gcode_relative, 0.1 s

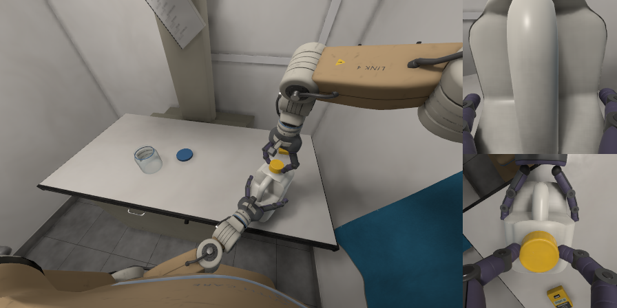R 445 -68 1072, 1 0 -100, 52 86 0, 39, tips 0 -29 145, 0 27 146. L 431 -60 938, 86 -50 -9, -50 -87 0, 126, tips 0 78 144, 0 -79 144. Camera 96 15 1472, 67 13 -73, 19 -98 0

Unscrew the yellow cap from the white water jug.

T1 G91 G1 X0.0 Y0.0 Z0.0 A0.0 B0.0 C0.0 S24.6
T2 M100 (index) 0.0 1.3 -0.2
